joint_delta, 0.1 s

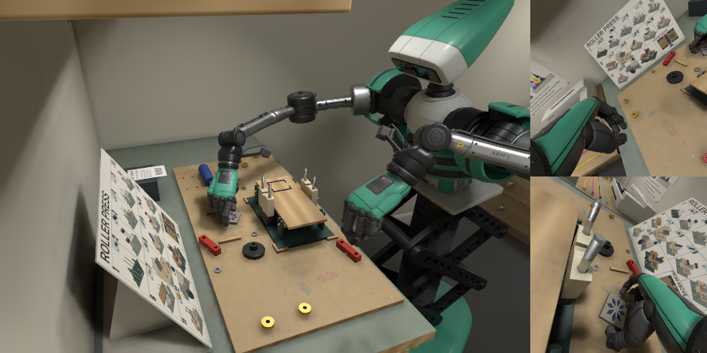R joints 96 25 -85 58 102 -55 -33, 684 -68 822, 0 0 -100, 51 86 0, 40, tips 15 9 117, 15 85 118, 7 44 74, -10 40 66, -22 39 60. L joints 147 78 -118 117 81 -70 41, 526 307 984, 0 0 -100, -100 0 0, 4, tips 15 -38 125, 24 -56 125, 6 -57 125, -10 -40 66, -21 -39 60. Torso joints 161. Base. Camera 898 767 1415, -31 -82 -47, -94 35 1

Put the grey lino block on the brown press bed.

R495498501496499503497499t500501501i500501501m500500500r500500500l501499500 L500500500499500500500500t500500500i500499501m500500500r500500500l500500500 B500500500
